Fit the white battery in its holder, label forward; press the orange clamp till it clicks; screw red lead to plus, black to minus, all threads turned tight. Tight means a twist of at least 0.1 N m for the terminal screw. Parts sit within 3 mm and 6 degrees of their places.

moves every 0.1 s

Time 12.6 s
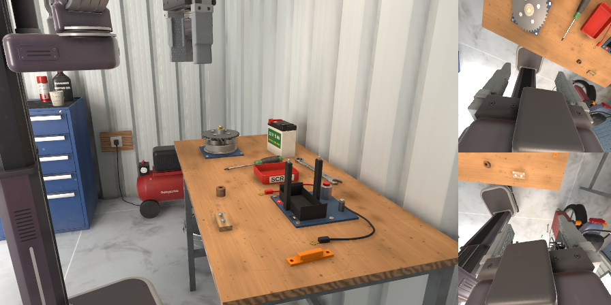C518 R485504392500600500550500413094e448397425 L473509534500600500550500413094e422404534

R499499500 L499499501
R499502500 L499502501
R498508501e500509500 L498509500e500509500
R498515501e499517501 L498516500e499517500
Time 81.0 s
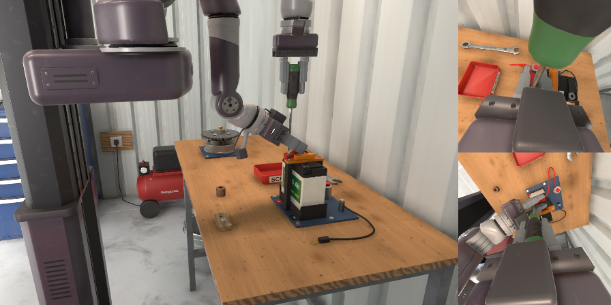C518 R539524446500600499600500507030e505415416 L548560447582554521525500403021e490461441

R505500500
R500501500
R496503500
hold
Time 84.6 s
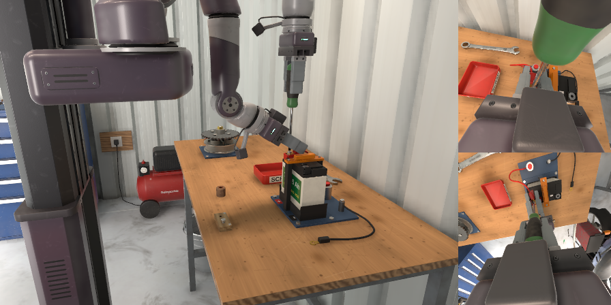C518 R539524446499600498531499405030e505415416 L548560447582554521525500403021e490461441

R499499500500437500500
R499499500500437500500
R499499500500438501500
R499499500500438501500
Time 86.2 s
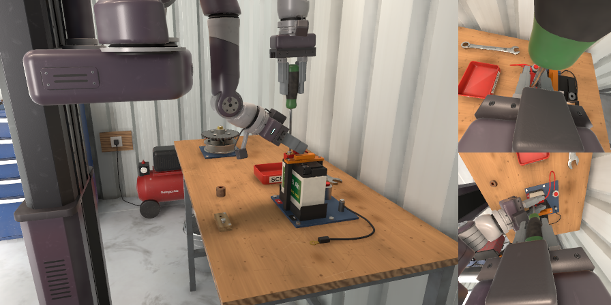C518 R538525446504600501598496521030e503414415 L548560447582554521525500403021e490461441

R501503500
R502502501
hold
hold
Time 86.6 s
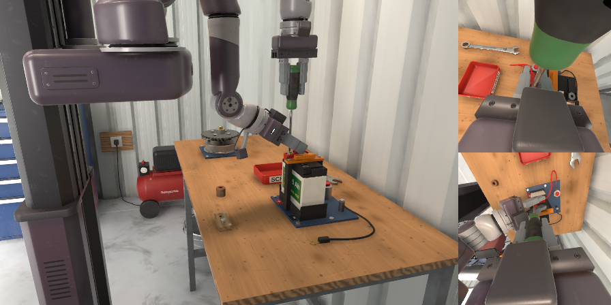C518 R539525446501600500598499521030e505415416 L548560447582554521525500403021e490461441

R500502500500522499500
R500502500500545499500
R500502499500556499500 L500500500
R500502499500556499500
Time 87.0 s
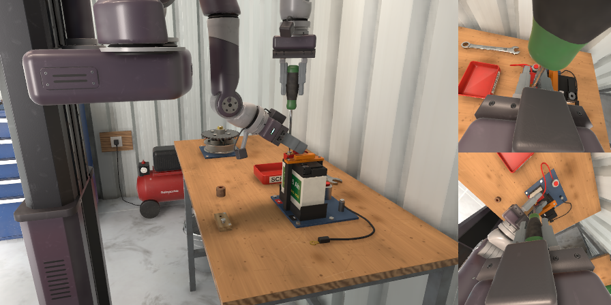C518 R539525446501600499596499472030e505415416 L548560447582553521525500403021e490461441

R500502499500557500500
R500502499499557500500
R499502499499557500500
R499502498499557499500
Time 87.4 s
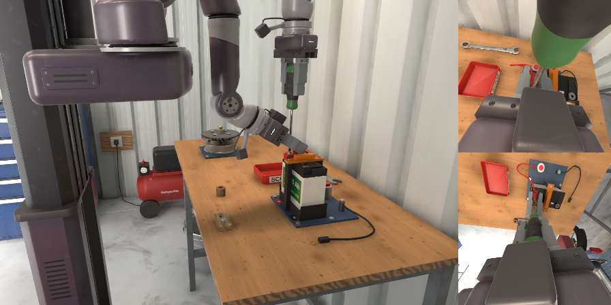C518 R539525446500600499546499411030e505416416 L548560447582554521525500403021e490461441

R498502498499557499500
R499502498499556500500
R499502498499556500500
R498502498499557500500
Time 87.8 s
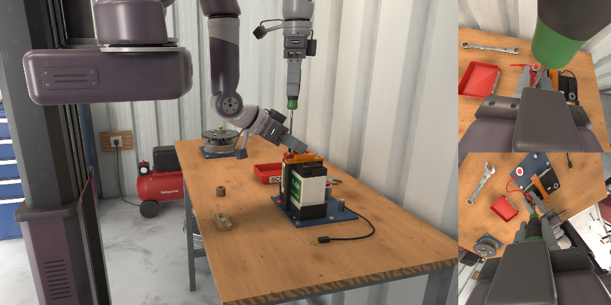C518 R539525446499600500469499405030e505416416 L548560447582554521525500403021e490461441

R498502498499557500500
R498502498499557500500
R498502498500557501500
R497501499500552501500
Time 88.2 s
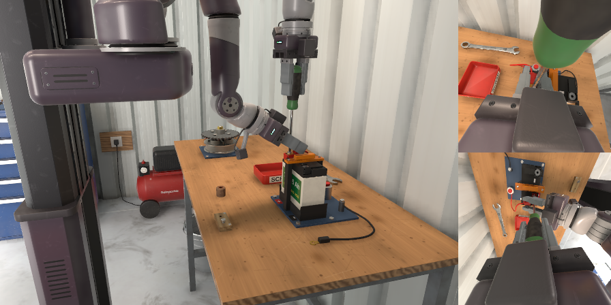C518 R539525446499600501410500457030e505416415 L548560447582554521525500403021e490461441

R497499499499530501500
R497496500499503501500
R498495500500473501500
R498496499500450501500
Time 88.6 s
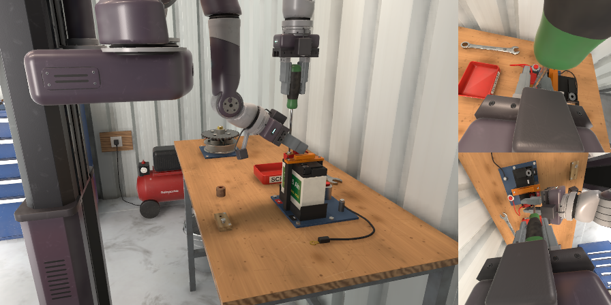C518 R539524446498600501406499466030e505415415 L548560447582554521525500403021e490461441

R499498500500440500500
R499499500500438500500
R499500500500438500500
R499500500500438500500
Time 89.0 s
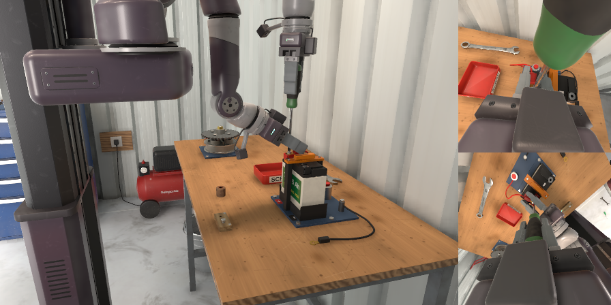C518 R539524446499600499466499406030e505415415 L548560447582554521525500403021e490461441

R499499500500438500500
R498498500500437500500
R498499500500437500500
R499499500500437500500
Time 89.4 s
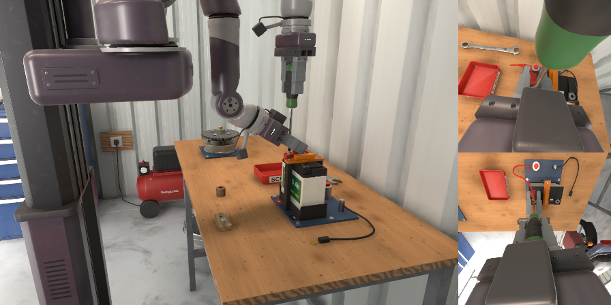C518 R538524446500600498552499415030e504415416 L548560447582554521525500403021e490461441

R499499501500437500500
R499499501500438500500
R498500500500438500500
R498500500500442500500
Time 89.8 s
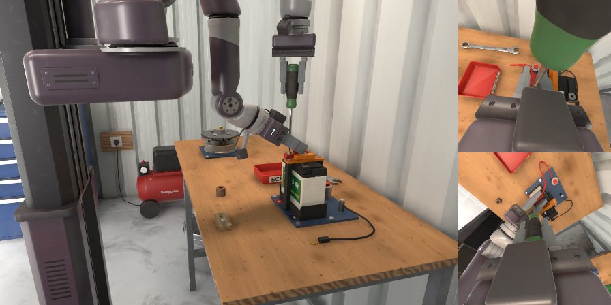C518 R539524446501600499597499476030e504415416 L548560447582554521525500403021e490461441

R498499500500462500500
R498499500500485500500
hold
R499499500
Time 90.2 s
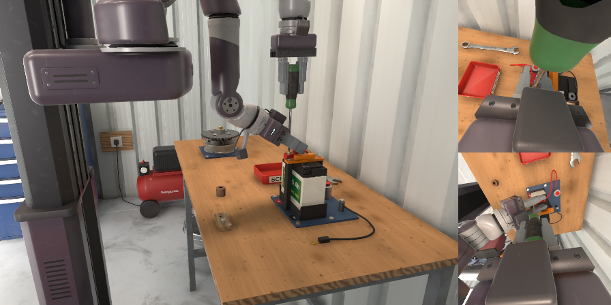C518 R538525446501600499598499521030e504415416 L548560447582554521525500403021e490461441

R499499500500500500500
R499500500
R500501500
R501501500
R503501501
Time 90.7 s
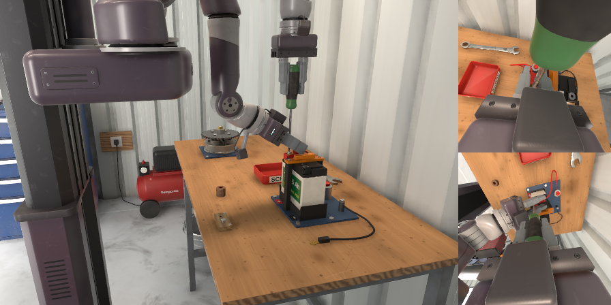C518 R539525446501600499598500521030e504415416 L548560447582554521525500403021e490461441

R505501501
R505501501
R501502500
R497503499
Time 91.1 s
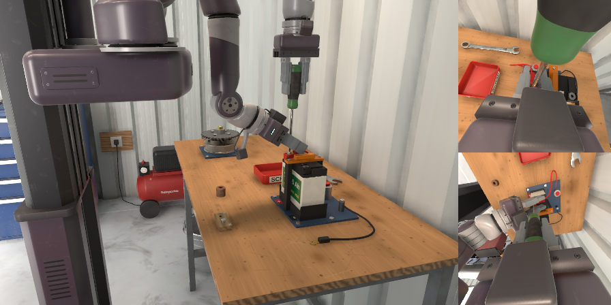C518 R539525446500600499598500521030e505416416 L548560447582554521525500403021e490461441

R496503499
hold
hold
hold
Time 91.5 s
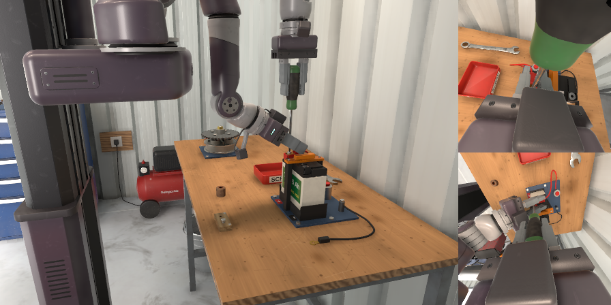C518 R539525446501600499598499521030e504415416 L548560447582554521525500403021e490461441

R499502500500522500500
R499502500500544500500
R499502500500555500500
R500502500500556500500
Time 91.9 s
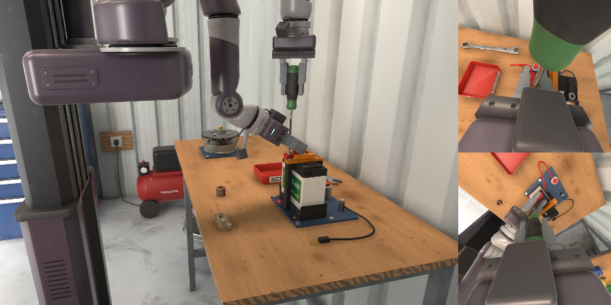C518 R539525446501600499593499463030e505416416 L548560447582554521525500403021e490461441

R500502499500557500500
R500502499500557499500
R499502499500557499500
R499502499500557499500
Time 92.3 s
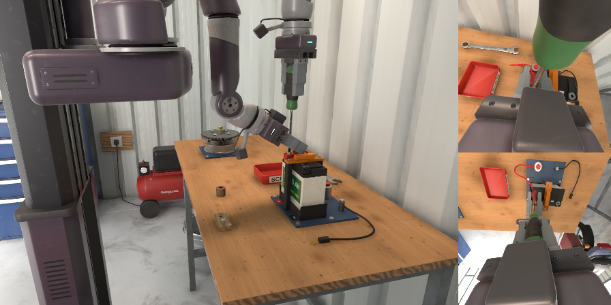C518 R539525446500600499547499412030e505416416 L548560447582554521525500403021e490461441

R500502499500557499500
R500502499500557500500
R500502499500557500500
R499502499499556499500
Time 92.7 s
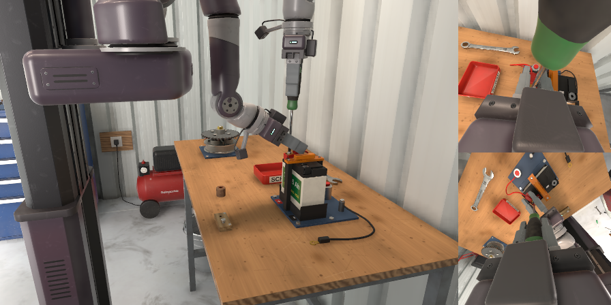C518 R539525446499600500459499409030e505416416 L548560447582554521525500403021e490461441

R499502499499556499500
R498502499499557499500
R499502498500557500500
R499501498500552500500
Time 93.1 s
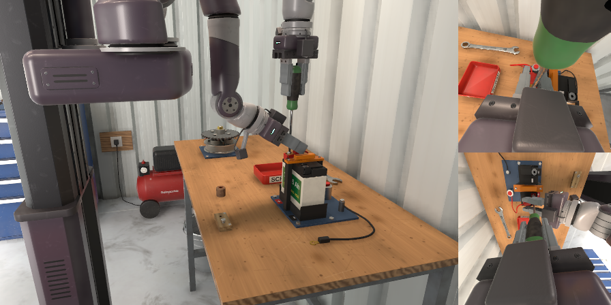C518 R539525446499600501406499465030e505416415 L548560447582553521525500403021e490461441

R499499499499530500500
R498496500499503500500
R499495500500472500500
R499497500500450500500
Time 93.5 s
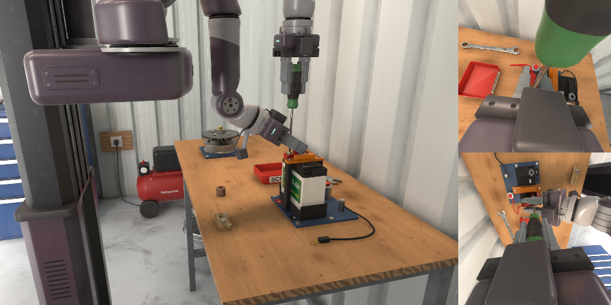C518 R539524446499600501410499456030e505415415 L548560447582554521525500403021e490461441

R499498500500440500500
R499499500500438500500
R499499500500438500500
R500499500500438500500
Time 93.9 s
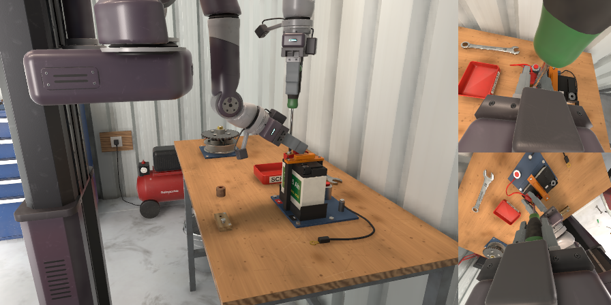C518 R539524446499600499477499403030e505415415 L548560447582554521525500403021e490461441

R500499501500438500500
R499499501500438500500
R499499500500438500500
R499499500500438500500
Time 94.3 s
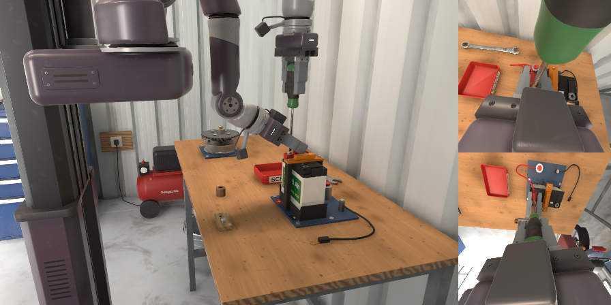C518 R539524446500600499561499421030e505415416 L548560447582554521525500403021e490461441

R499499500500437500500
R499499500500437500500
R499500500500437500500
R499500500500442500500
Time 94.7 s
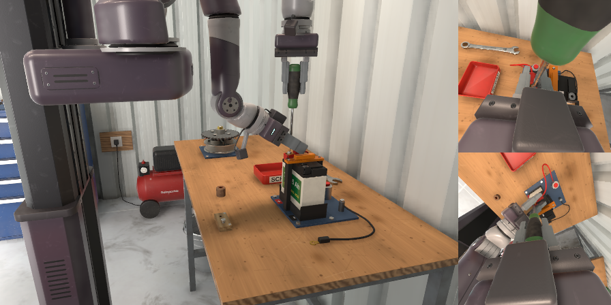C518 R539525446501600500600499498030e505415416 L548560447582554521525500403021e490461441

R499500500500462500500
hold
hold
R499499500500500499500
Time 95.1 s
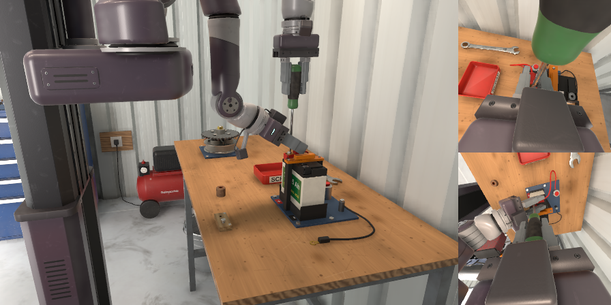C518 R539525446501600500598499521030e505415416 L548560447582554521525500403021e490461441

hold
hold
R498500500
R498501500500499500500
R496501500
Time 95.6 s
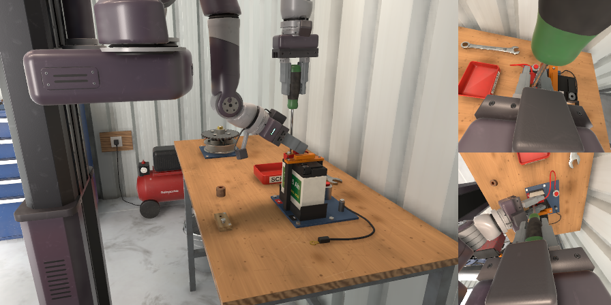C518 R539525446502600500598498522030e504415416 L548560447582554521525500403021e490461441

R494500499
R493500498
R493501499
R498502500
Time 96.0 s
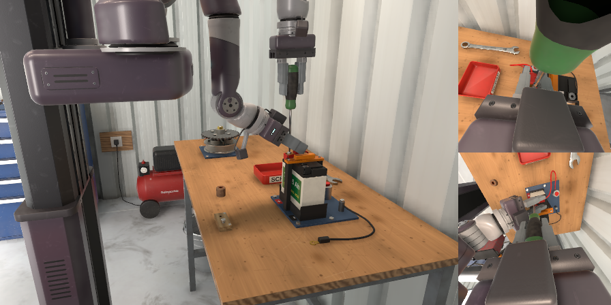C518 R538525446503600500598497522030e503415415 L548560447582554521525500403021e490461441

R501503501500500502500
R502502501
hold
hold
hold
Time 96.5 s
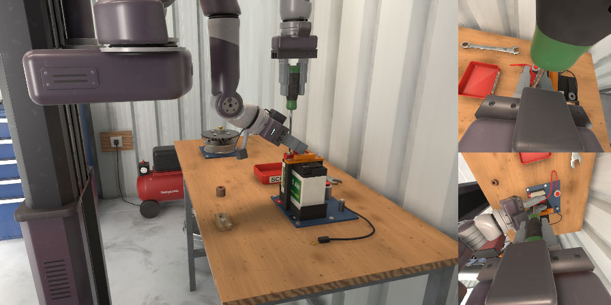C518 R539525446501600500598499522030e504416416 L548560447582554521525500403021e490461441

R499501500500522500500
R500502500500545500500
R500502500500556500500
R499502500500557500500
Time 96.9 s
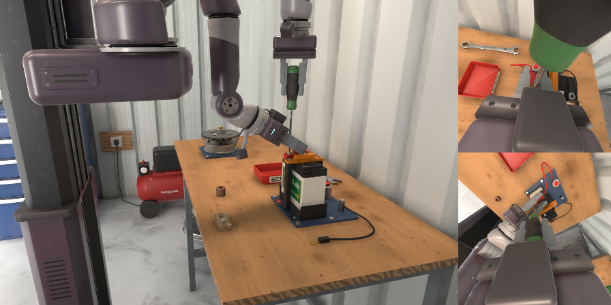C518 R539525446500600499596499472030e505416416 L548560447582554521525500403021e490461441

R499502499500556499500
R499502499500556499500
R500502499500557500500
R500502499499557500500
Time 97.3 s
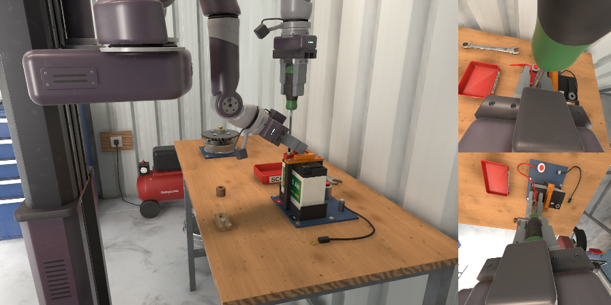C518 R539525446500600500547500412030e505416416 L548560447582553521525500403021e490461441

R499502499499557500500
R499502498499557500500
R499502498499557500500
R498502498499557500500
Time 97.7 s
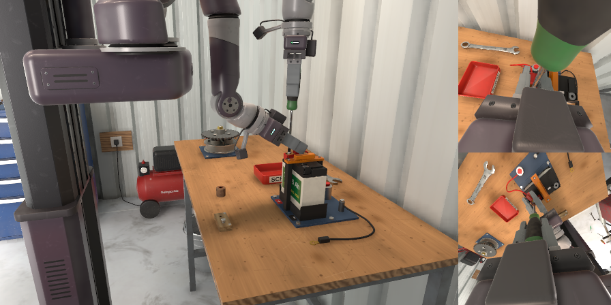C518 R539525446499600500479500402030e505416416 L548560447582554521525500403021e490461441

R498502498499556500500
R498502498499556501500
R498502499499557501500
R498501499499553501500
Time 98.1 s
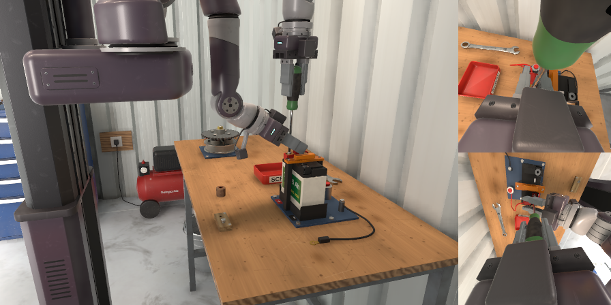C518 R539525446499600501410500456030e505416415 L548560447582554521525500403021e490461441

R497498499499530501500
R497496499499502501500
R498495499499472501500
R498496499499451501500
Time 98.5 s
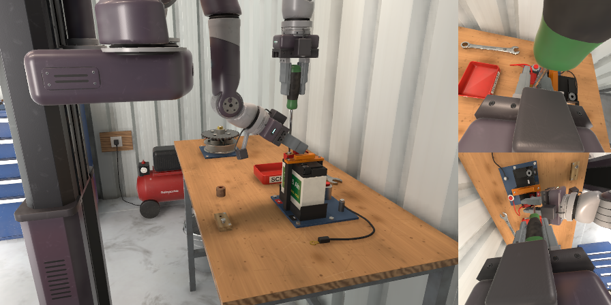C518 R539525446499600500406499465030e505415415 L548560447582554521525500403021e490461441

R499498500500440500500
R499499500501438500500
R499499501500438500500
R499499500500438500500
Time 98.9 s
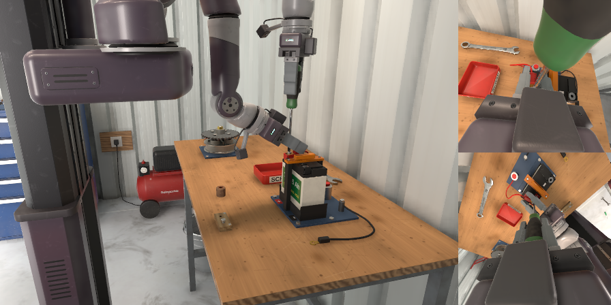C518 R539524446499600499466499406030e505415415 L548560447582554521525500403021e490461441

R499499500500437500500
R499499500500437500500
R498499500500438500500
R498499500500438500500
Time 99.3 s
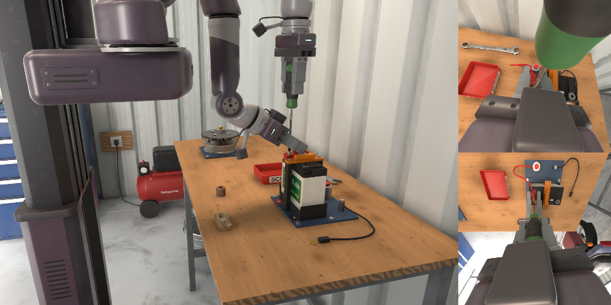C518 R539524446500600499552499415030e504415415 L548560447582554521525500403021e490461441

R498499500500437500500
R499499501500437500500
R499500501500437500500
R499500500500442500500
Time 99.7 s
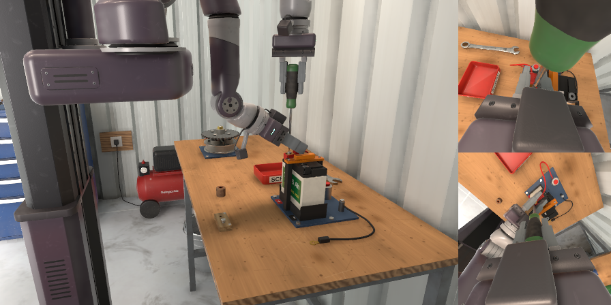C518 R538525446501600499599499488030e504415415 L548560447582554521525500403021e490461441

R498500500500463500500
R498499500500485500500
hold
hold
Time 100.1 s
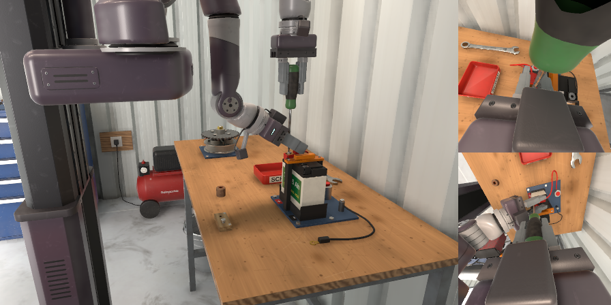C518 R538525446501600500598499522030e504415415 L548560447582554521525500403021e490461441

R499500500501500500500
R500501500
R502501500
R503500501
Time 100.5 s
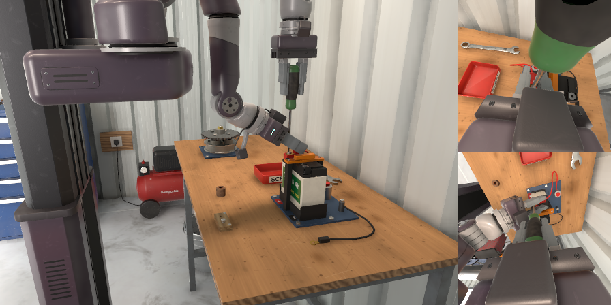C518 R538525446501600500598499522030e504415415 L548560447582554521525500403021e490461441

R505500501500500499500
R504501501
R500502500
R496503499
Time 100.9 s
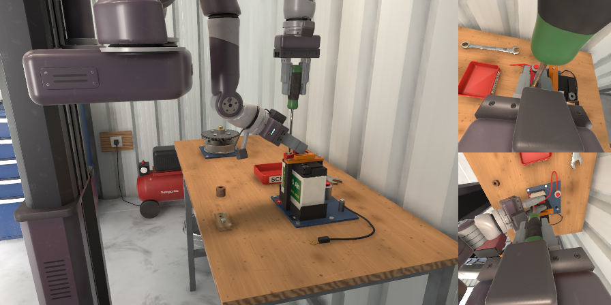C518 R539525446499600500598501522030e505416416 L548560447582554521525500403021e490461441

hold
hold
hold
R499501500500522500500
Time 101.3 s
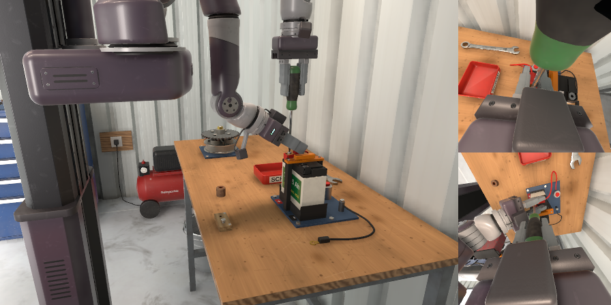C518 R539526446501600500598499522030e505416416 L548560447582554521525500403021e490461441

R499501500500544500500
R499501500500555500500
R499501499500557500500
R499501499500557500500
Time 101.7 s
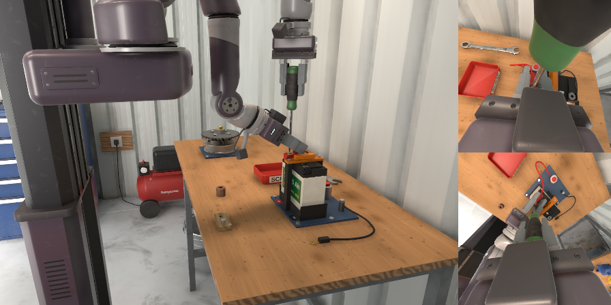C518 R539526446501600500589499454030e505416416 L548560447582554521525500403021e490461441

R499501499500557500500
R499501499499557500500
R499501499499557500500
R499501499500557500500
